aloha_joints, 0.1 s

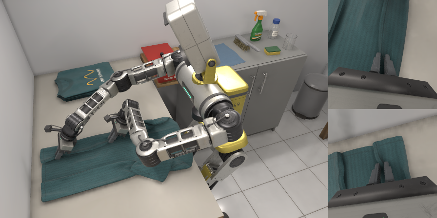R joints 77 11 -86 48 -124 57 46, 690 -100 801, 55 0 -84, 0 -100 0, 12. L joints 73 -5 -94 87 -140 89 95, 445 -114 800, 55 0 -84, 0 -100 0, 12. Torso joints 330. Base. Camera 472 742 1748, -24 -69 -68, -94 33 -1
[1.275, -0.095, -1.642, 1.521, -2.438, 1.559, 1.654, 0.11, 1.338, 0.186, -1.501, 0.836, -2.170, 1.000, 0.802, 0.11, 0.330, 0.000, 0.000, 0.000]

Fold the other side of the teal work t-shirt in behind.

[1.275, -0.114, -1.642, 1.498, -2.438, 1.556, 1.651, 0.06, 1.337, 0.202, -1.498, 0.845, -2.162, 1.000, 0.792, 0.06, 0.330, 0.000, 0.000, 0.000]
